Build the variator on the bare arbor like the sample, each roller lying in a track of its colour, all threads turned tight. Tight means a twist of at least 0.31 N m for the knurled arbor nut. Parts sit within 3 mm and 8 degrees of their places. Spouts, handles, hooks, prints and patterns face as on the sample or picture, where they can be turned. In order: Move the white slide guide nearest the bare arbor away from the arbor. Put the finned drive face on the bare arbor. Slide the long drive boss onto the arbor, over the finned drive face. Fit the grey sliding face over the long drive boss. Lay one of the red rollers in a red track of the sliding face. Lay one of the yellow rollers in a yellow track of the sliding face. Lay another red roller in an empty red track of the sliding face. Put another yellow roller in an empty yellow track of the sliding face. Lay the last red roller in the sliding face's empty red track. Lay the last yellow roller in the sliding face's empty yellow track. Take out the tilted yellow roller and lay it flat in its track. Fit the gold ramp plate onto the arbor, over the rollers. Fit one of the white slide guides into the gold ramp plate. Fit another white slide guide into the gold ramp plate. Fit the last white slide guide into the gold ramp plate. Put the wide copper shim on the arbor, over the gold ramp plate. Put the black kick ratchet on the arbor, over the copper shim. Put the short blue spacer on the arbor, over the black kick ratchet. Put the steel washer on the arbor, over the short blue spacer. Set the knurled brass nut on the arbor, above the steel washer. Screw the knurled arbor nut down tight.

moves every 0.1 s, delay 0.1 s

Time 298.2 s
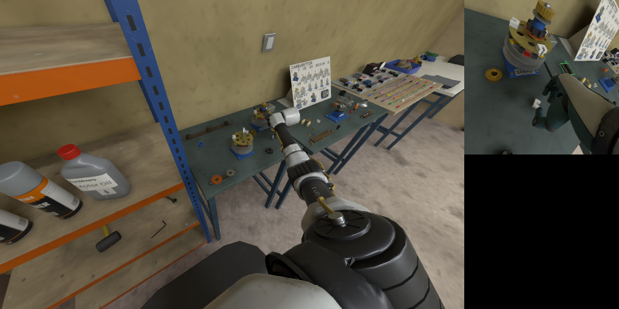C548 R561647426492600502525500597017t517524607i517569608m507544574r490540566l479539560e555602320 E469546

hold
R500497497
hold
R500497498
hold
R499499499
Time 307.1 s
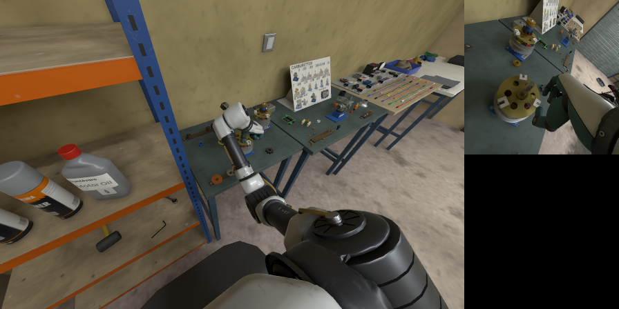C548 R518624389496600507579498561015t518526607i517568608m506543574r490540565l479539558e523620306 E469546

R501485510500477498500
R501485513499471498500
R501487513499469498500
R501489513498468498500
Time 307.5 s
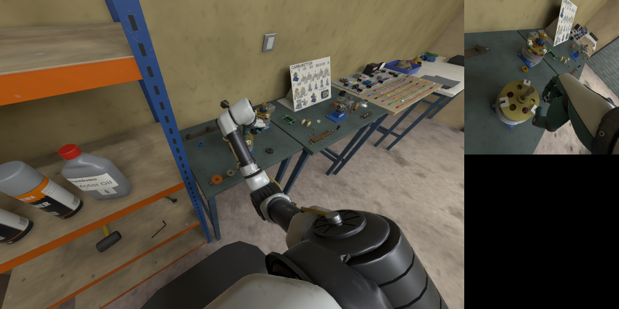C548 R519620393497600506560498580015t518526607i517568608m506543574r490540566l479539559e528619309 E469546

R500491513498468498500
R499492512498468498500
R498494512497468498500
R498496511497468498500
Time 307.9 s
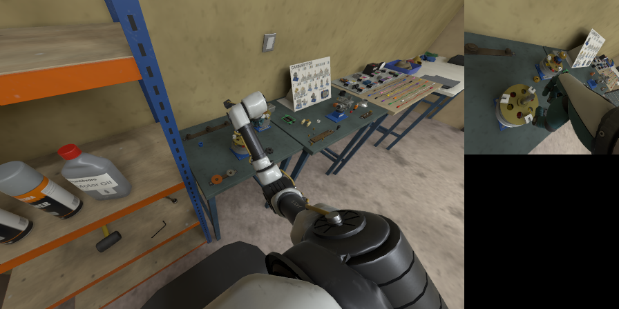C548 R519617398498600501522499597015t518526607i517568608m506543574r490540566l479539559e538615312 E469546

R498497511497468499500
R497498510498468500500
R497499509498469501500
R497501508498468502500
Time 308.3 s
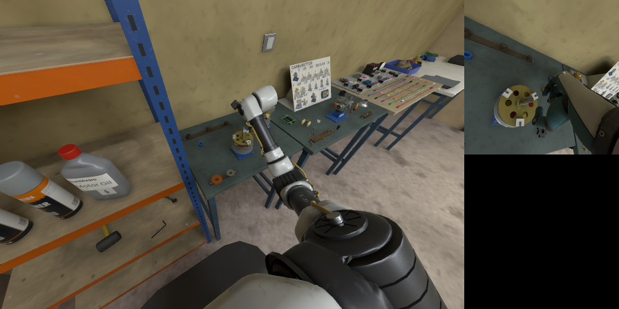C548 R518616402501600497480504598015t518526607i517568608m506543574r490540566l479539559e546610317 E469546

R498502507498468503500
R498502507498468504500
R498503506498469505500
R497504505499468506500
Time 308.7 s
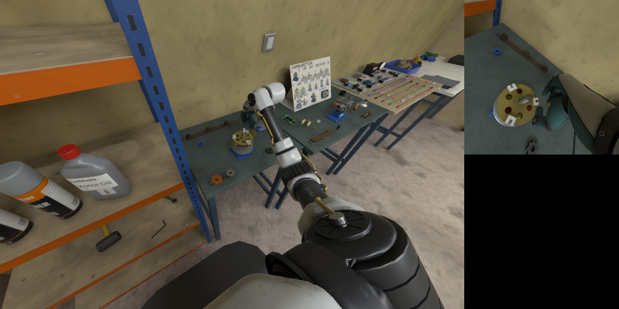C548 R518618406501600494442505581015t518526607i517568608m506543574r490540566l479539559e550603321 E469546

R497507504500469506500
R498510503501473505500
R498512501501481503500
R499510499501490502500
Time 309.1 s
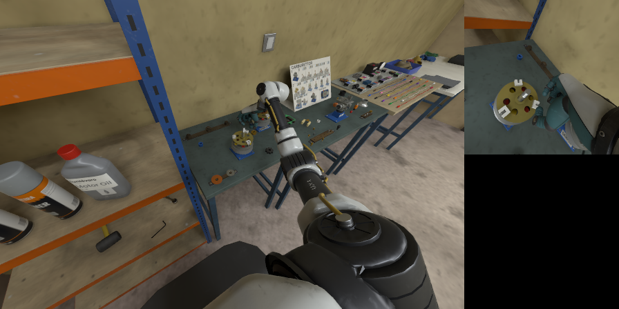C548 R517621408496600492415501552015t518526607i517568608m506543574r490540566l479539559e549597326 E469546

R499505498
R500500498500499500500
hold
hold
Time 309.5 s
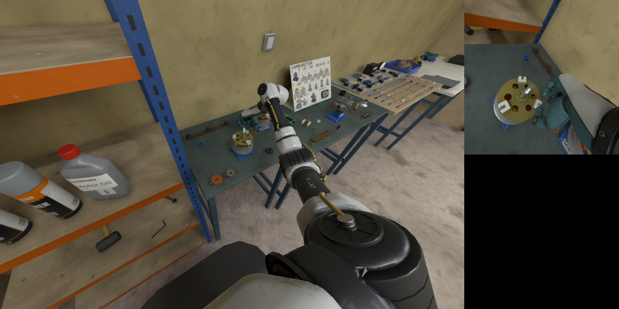C548 R516624408495600492410499544015t518526607i517568608m506543574r490540566l479539559e548596326 E469546

R500499499t500505500i501495500
R500500499
R500501499i501495500
R500501499i500495500
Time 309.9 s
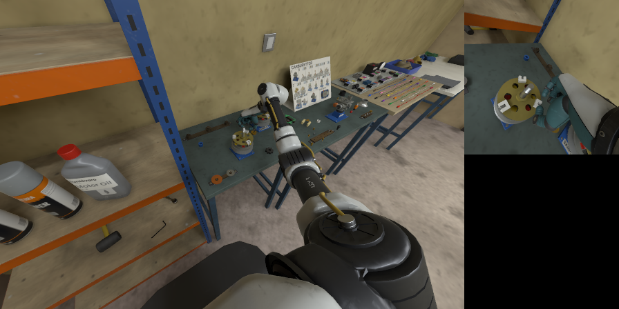C548 R516625408496600492410500544010t518529607i518565608m506543574r490540566l479539559e547595327 E469546

R500501499t500501500i500495500
R500501499t500502500i500495500
R500501498t500503500i501495500
R500501498t500504500i501495500m500500501
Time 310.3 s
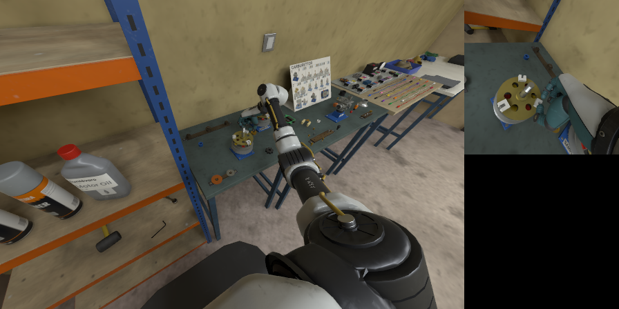C548 R517626408496600492410500544005t518531607i518559608m506543574r490540566l479539559e547595327 E469546

R500501498t500504500i501495500
R500501498i500495500
R499504498t500503500i500496500
R499506498t500503500
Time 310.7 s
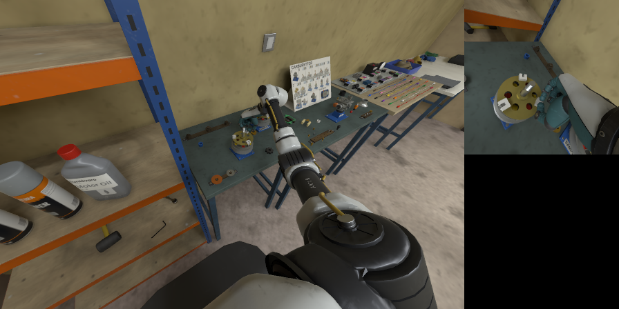C548 R517627408496600492410500544000t518536607i519554608m506543574r490540566l479539559e547596327 E469546

R499507499t500503499
R500508498t500504500
R500509498t500504500
R500511497
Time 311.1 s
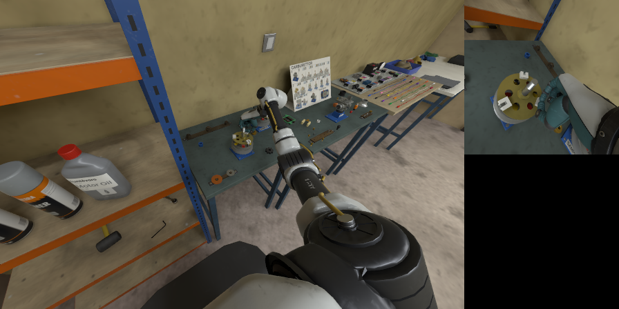C548 R517629409496600492410499544000t518539606i519551607m506543574r490540566l479539559e547596327 E469546

R500511498t500503498i500497499
R500510498t501511493i502489493m500500497r500500498l500501498
R500503498t503518488i504483488r500500497l501500497
R500494498t503520486i504481487m500500497l501500497
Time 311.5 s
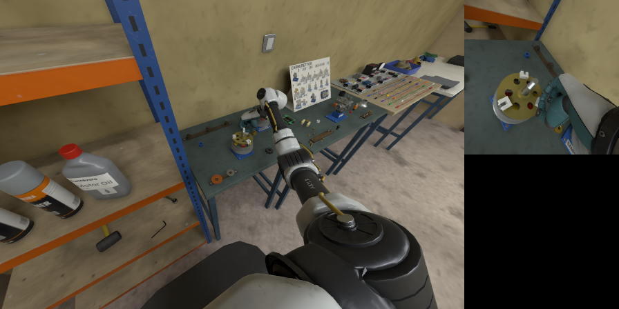C548 R517630410495600493410499544000t518541605i519551606m506543574r490540566l479539559e547596327 E469546

R500486497m500500497r500500497l501501497
R500480498m500500497r500500497l501501498
R500478497t503521485i504481485m500500497l500500498
R500482497t504521485m500500497r500500497l500500498
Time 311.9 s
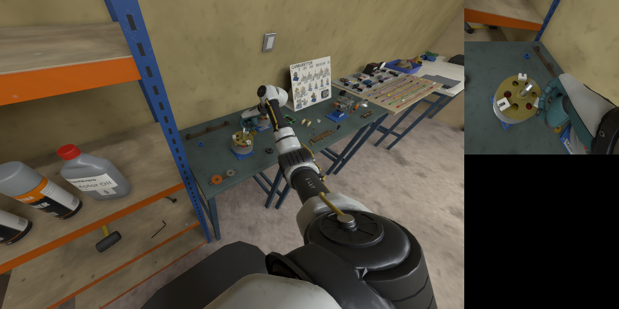C548 R517626408496600492410500544000t518541606i520550607m506543569r490540562l479540555e547596326 E469546

R500489498m500500497l500500498
Rm500500497r500501497l500501498
R499498499m500500497
Rt503517488i504485488m500500497r500501497l500501498
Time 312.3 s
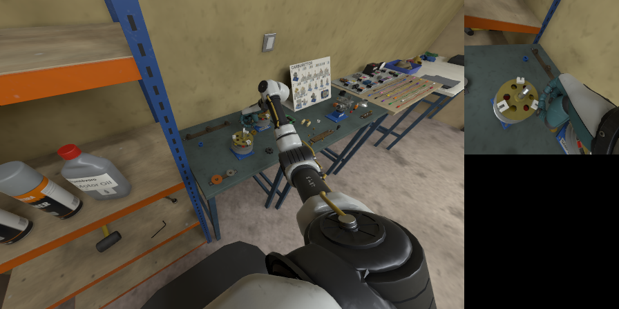C548 R517622409496600492410500544000t518541606i520550607m506543566r490540559l479540553e547594328 E469546

Rt502513491i503489492m500500497l500501498
R498493497500500499500t501509493i502493494m500500499r500500499l500500499
R496484495t500495500i500508500m500500504r500500503l500500503
R489475487501499498500t496478503i497525503m500500510r499502506l501498508
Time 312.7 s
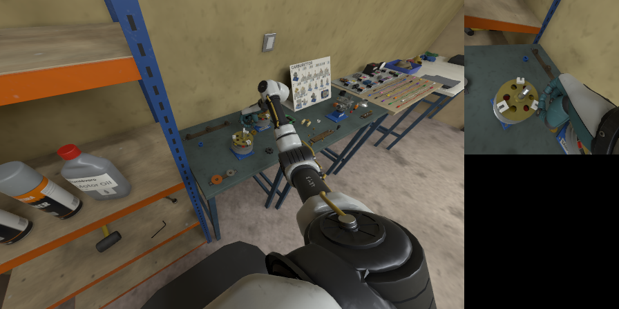C548 R517622408496600492410500544000t517541606i519550607m506543562r490541556l478541550e547594327 E469546

R480469476501499496500t497473504i496531503r500500506
R469477463500499495500t498477502i497523502m500500506l500499503
R462494453m500500503r500500502l500500502
R459512447t501496499i500502500r500500502l500500502
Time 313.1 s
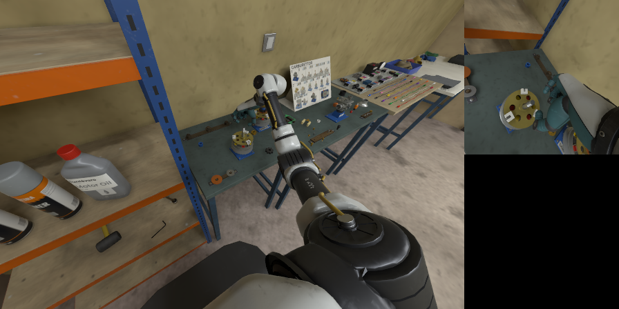C548 R510612401500600493410503543030t514516609i516579610m506543572r490541563l479539558e547597326 E469546

R462520445499500501500t501500500
R465524444499500502500i500499500r500500502
R468529443500501502500r500499501
R472533445500502502500r500499501
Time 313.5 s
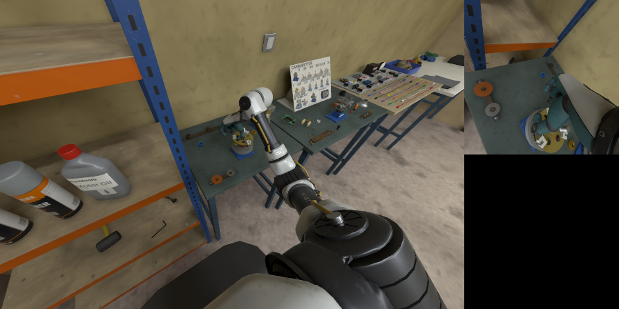C548 R496619381500600492410504543034t516513609i516581610m506543574r490541565l479539560e546611315 E469546

R474538447501502502500r500499501
R477541450501503502500t500501500i500499500
R481542456501503501500
R486537466
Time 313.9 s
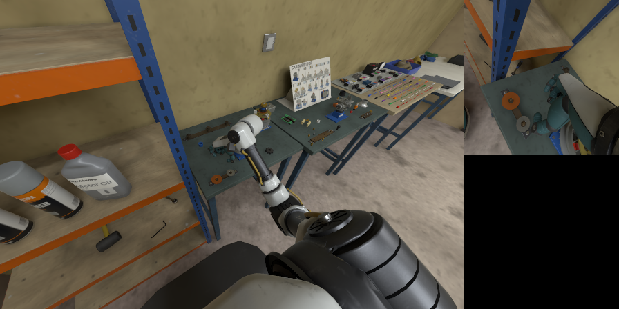C548 R486633361498600494411501546033t516514609i516580610m506543574r490540566l479539560e542627296 E469546

R491530477500501500500
R495519487
R498509495
R499501499
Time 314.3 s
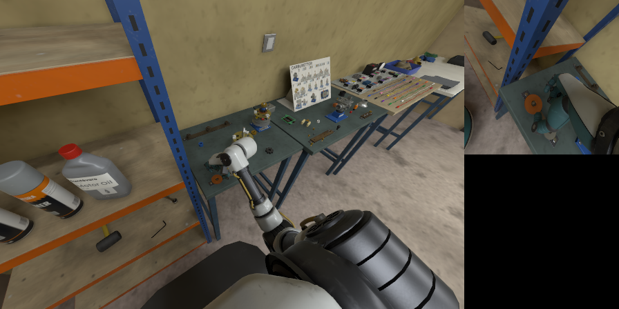C548 R482646352497600494412500548032t516515609i516580610m506543574r490540566l479539560e537633282 E469546

hold
hold
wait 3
R499499500
hold
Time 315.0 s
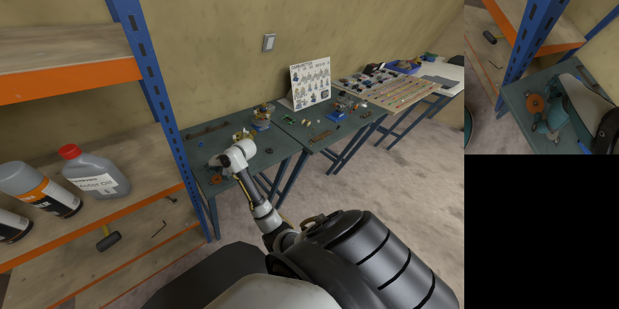C548 R482646351497600494412500548032t516515609i516580610m506543574r490540566l479539560e536633281 E469546

hold
hold
R498505498
R498512497500501501500
R498516497
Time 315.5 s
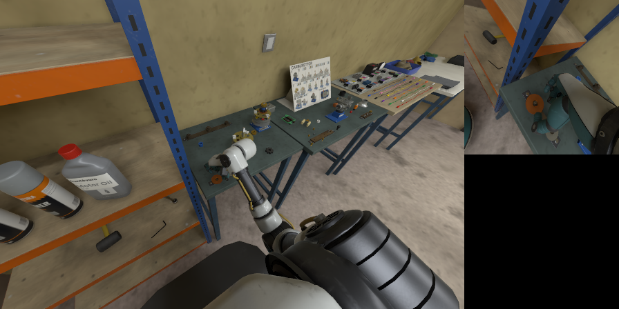C548 R481647352497600494412500548032t516515609i516580610m506543574r490540566l479539560e536633281 E469546

R499515497
R499509498
hold
hold
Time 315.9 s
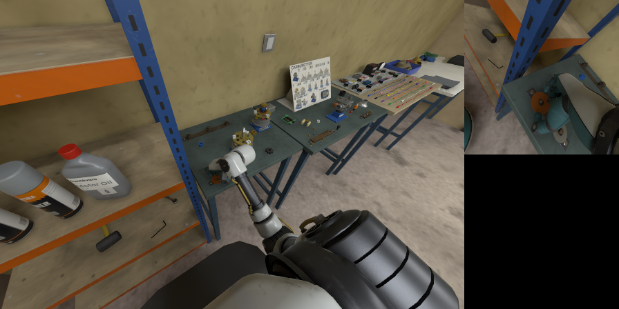C548 R481653351496600494413500549032t516515609i516580610m506543574r490540566l479539560e536634278 E469546

hold
Rt501511498i501488498
hold
Rt501506499i500499500
Rt499500500i500501500m500500499r500500499l500500499
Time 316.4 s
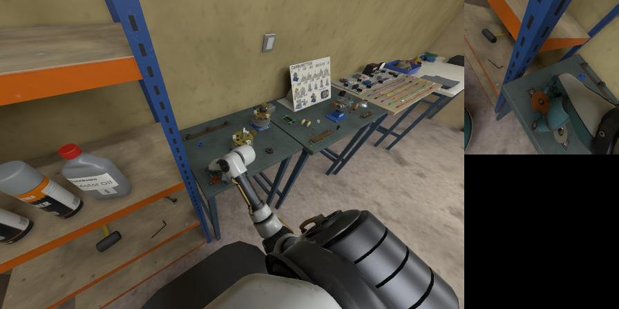C548 R481653351496600494413499549026t516518608i516575609m506543574r490540566l479539560e536634278 E469546

Rt500501500i500500499m500500497r500500497l501500497
Ri500498499
Rt501503499i501496498m500500497r500500497
Rt501505498i501495498m500500497r500500497l500500497
Rm500500497
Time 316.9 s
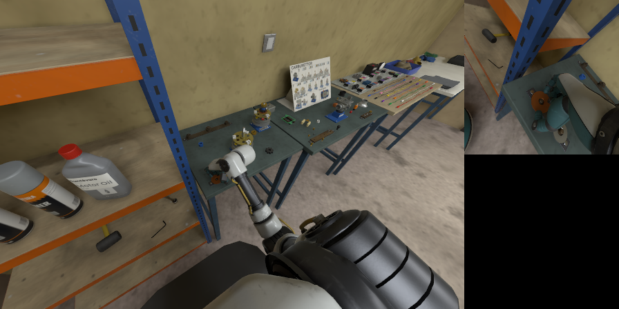C548 R481653351496600494413499549026t516518608i516576608m506543571r490540563l479539557e536634278 E469546

Rt500505498m500500497r500500497
Rm500500497l500501498
Rr500501498
R500496499
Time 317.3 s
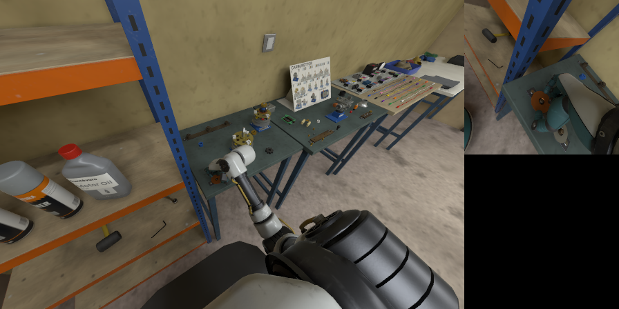C548 R481653351496600494413500549026t516518607i516576608m506543567r490540560l479539554e536634278 E469546

R500492499t500504499m500501498r500501499l500501499
R499488500
R499486501r499501499
R502480504
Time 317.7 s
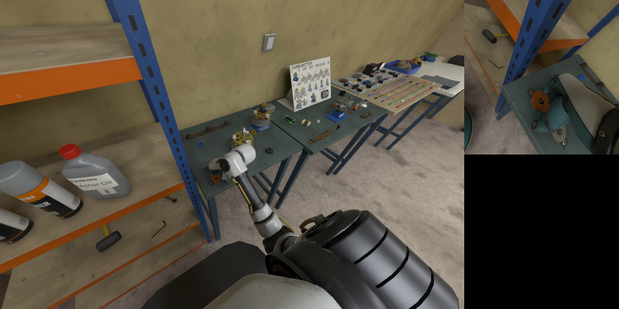C548 R481651351496600494413500549026t516519607i516576608m506544564r490541558l478541553e536634278 E469546

R505474510
R512465521
R518458532
R523455541
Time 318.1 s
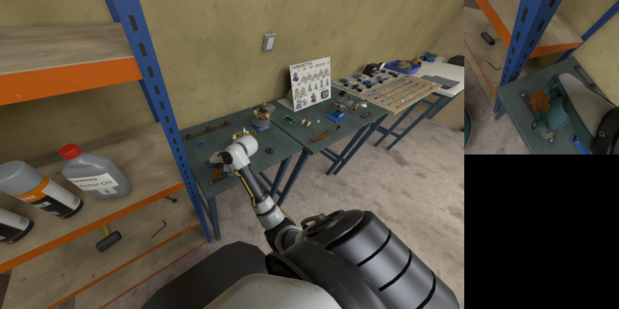C548 R483642355496600494413499549026t516519607i516576608m506544564r490542558l478541552e539632286 E469546

R526454546500499500500
R527456548
R529457548
R530458547
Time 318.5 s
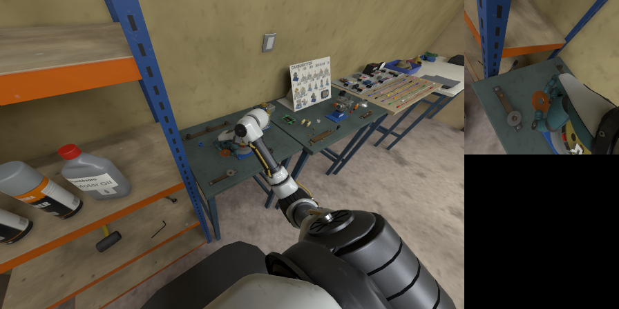C548 R493626372496600494412500548026t516519607i516576608m506544564r490542558l478541552e551618306 E469546

R532460546
R534468545501501501500
R533480541502501501500
R525496529
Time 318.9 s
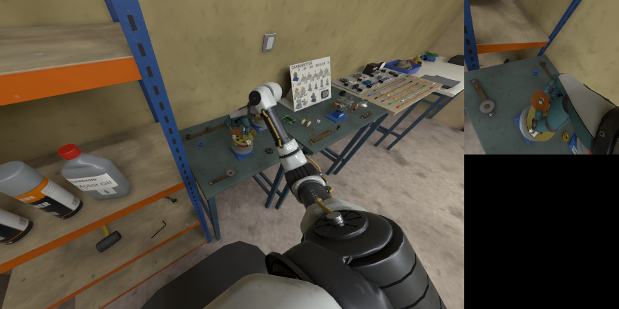C548 R505612390496600494412500548026t516519607i516576608m506544564r490542558l478541552e554604319 E469546

R514507515
R505509505
hold
hold
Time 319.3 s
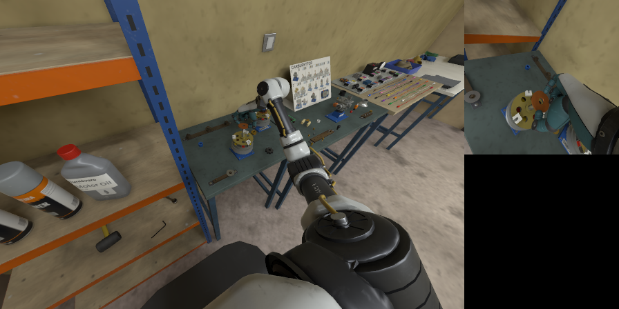C548 R512613398495600495413498549026t516519607i516576608m506544564r490542558l478541552e555599322 E469546

R500498498
hold
R500499498503500499500
R500500497508500498500
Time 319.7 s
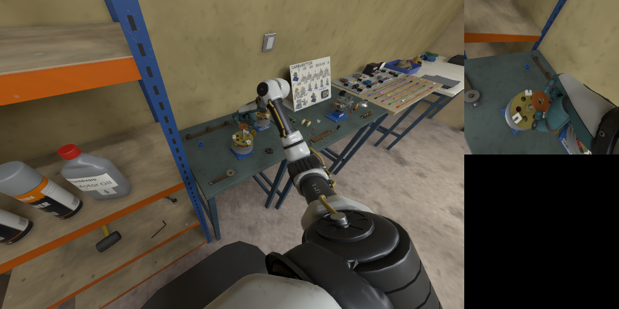C548 R512613398495600495413498549026t516519607i516576608m506544564r490542558l478541552e555600322 E469546

R501503497510500498500
R501506497507500498500
R500509498
R499511499
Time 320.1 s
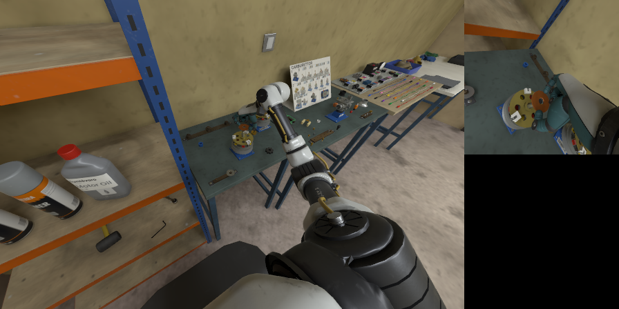C548 R512615398498600505413496548026t516519607i516576608m506544564r490542558l478541552e559602319 E469546

R499510499
hold
hold
hold
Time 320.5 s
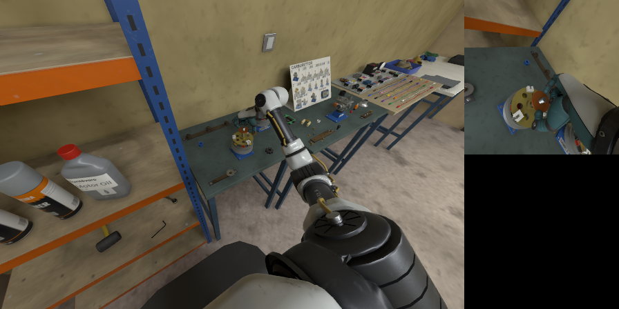C548 R512619398498600505412496548026t516519606i516576608m506544564r490542558l478541552e558604318 E469546

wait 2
R500500499502500501500
R500502499503499501500
R500503498
R499503498
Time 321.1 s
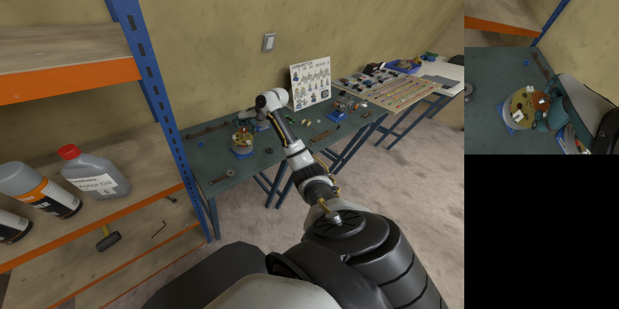C548 R512619399497600507412494548026t516519606i516576608m506544564r490542558l478541552e560604317 E469546

hold
hold
hold
hold
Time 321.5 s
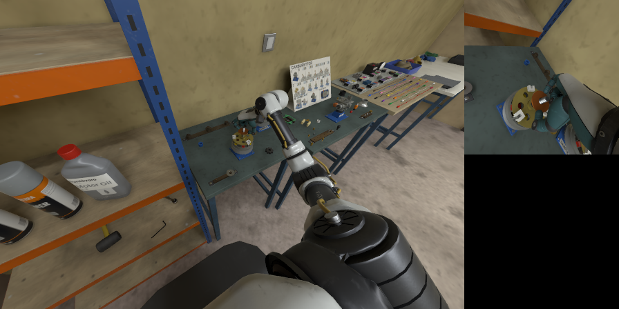C548 R512620399497600507412494547026t516519606i516576608m506544564r490542558l478541552e560604316 E469546

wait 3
R500498498
hold
hold
R501500498496500502500
R501503498492500505500
R501507499488499507500
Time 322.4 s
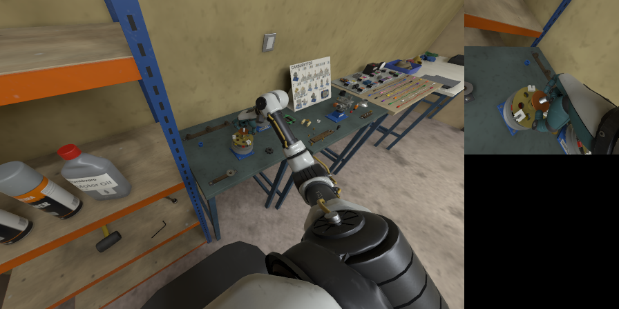C548 R512621398496600505412494547026t516519606i516577608m506544564r490542558l478541552e560604317 E469546

R501509500487499508500
R501511499489499507500
R500511498493500504500
R500510498
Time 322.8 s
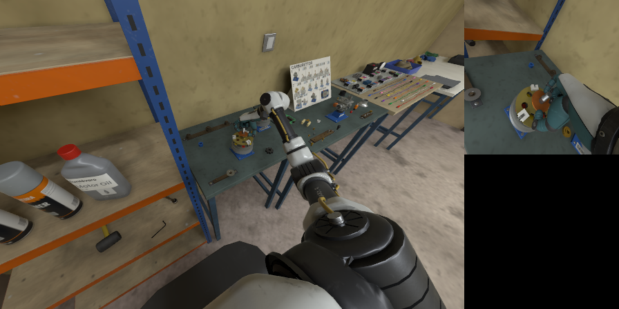C548 R512625398487599489412493548026t516520606i516577608m506544564r490542558l478541552e558602319 E469546

R500507498
hold
hold
R500499498
